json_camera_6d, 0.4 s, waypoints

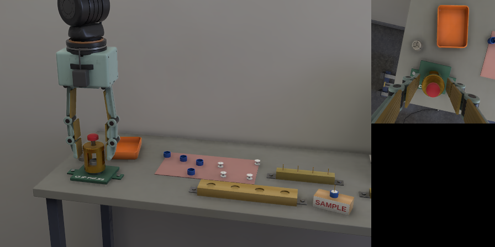R -221 59 1220, 0 94 35, 99 5 -14, 68. Camera 544, 0 -94 -34
{"arm": {"position": [-0.221, 0.059, 1.220], "rotation": [0.148, -0.342, 0.928, 0.989, 0.051, -0.139], "gripper": 0.068}}

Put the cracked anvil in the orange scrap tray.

{"arm": {"position": [-0.221, 0.042, 1.214], "rotation": [-0.281, -0.324, 0.903, 0.960, -0.099, 0.263], "gripper": 0.068}}
